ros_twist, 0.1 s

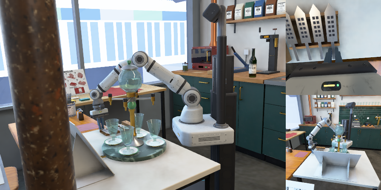R 647 -77 23, -8 15 -99, 88 48 0, 9. Base. Camera 496 1560 557, -8 -98 -20, -99 9 -5

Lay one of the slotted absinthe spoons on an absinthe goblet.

twist: {linear: {x: 0.003, y: 0.010, z: 0.096}, angular: {x: 0.00, y: 0.00, z: 0.09}}
gripper: {position: 0.000}
cmd_vel: {linear: {x: 0.000, y: 0.000}, angular: {z: 0.00}}
